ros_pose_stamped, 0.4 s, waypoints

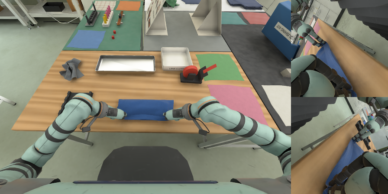R 317 -111 841, 24 5 -97, 2 100 6, 0, tips 13 33 105, 18 42 106, 2 38 105. L 322 116 841, 24 -5 -97, 5 100 -4, 0, tips 13 -32 105, 19 -42 105, 5 -37 104. Base. Head 0 52. Camera 133 0 1348, 51 0 -86, 0 -100 0
right_pose: {position: {x: 0.3173, y: -0.1109, z: 0.8415}, orientation: {x: 0.012, y: 0.992, z: 0.028, w: 0.120}}
right_gripper: {position: 0.0000}
right_thumb: {thumb_x: 0.0126, thumb_y: 0.0331, thumb_z: 0.1048}
right_index: {index_x: 0.0179, index_y: 0.0423, index_z: 0.1056}
right_middle: {middle_x: 0.0022, middle_y: 0.0379, middle_z: 0.1051}
left_pose: {position: {x: 0.3220, y: 0.1155, z: 0.8411}, orientation: {x: 0.020, y: 0.992, z: -0.025, w: 0.119}}
left_gripper: {position: 0.0000}
left_thumb: {thumb_x: 0.0133, thumb_y: -0.0316, thumb_z: 0.1046}
left_index: {index_x: 0.0185, index_y: -0.0415, index_z: 0.1053}
left_middle: {middle_x: 0.0048, middle_y: -0.0367, middle_z: 0.1044}
base: {forward: 0.0000, left: 0.0000, turn_left: 0.000}
head: {pan: -0.001, tilt: 0.900}

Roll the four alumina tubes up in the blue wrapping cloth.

right_pose: {position: {x: 0.3173, y: -0.1149, z: 0.8415}, orientation: {x: 0.012, y: 0.991, z: 0.028, w: 0.127}}
right_gripper: {position: 0.0269}
right_thumb: {thumb_x: 0.0127, thumb_y: 0.0199, thumb_z: 0.1047}
right_index: {index_x: 0.0177, index_y: 0.0591, index_z: 0.1053}
right_middle: {middle_x: 0.0036, middle_y: 0.0578, middle_z: 0.1050}
left_pose: {position: {x: 0.3220, y: 0.1195, z: 0.8411}, orientation: {x: 0.020, y: 0.992, z: -0.024, w: 0.122}}
left_gripper: {position: 0.0255}
left_thumb: {thumb_x: 0.0125, thumb_y: -0.0202, thumb_z: 0.1044}
left_index: {index_x: 0.0174, index_y: -0.0598, index_z: 0.1053}
left_middle: {middle_x: 0.0033, middle_y: -0.0569, middle_z: 0.1046}
base: {forward: 0.0000, left: -0.0001, turn_left: 0.000}
